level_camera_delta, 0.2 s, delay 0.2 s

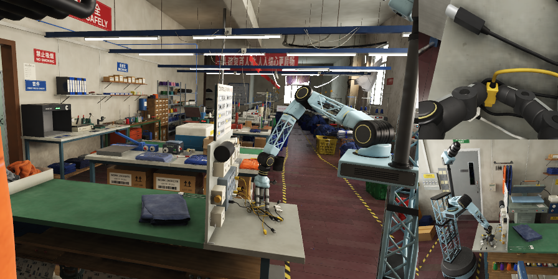R 329 678 1840, -14 99 3, 11 5 -99, 8, tips 0 -13 175, 30 116 164, 0 19 176, -30 114 166. Base. Camera 702, 0 15 99, 100 -3 0

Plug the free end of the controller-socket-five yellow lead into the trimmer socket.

R500478502501500500492t500521489i500487509m500469486r500495504 B500500500
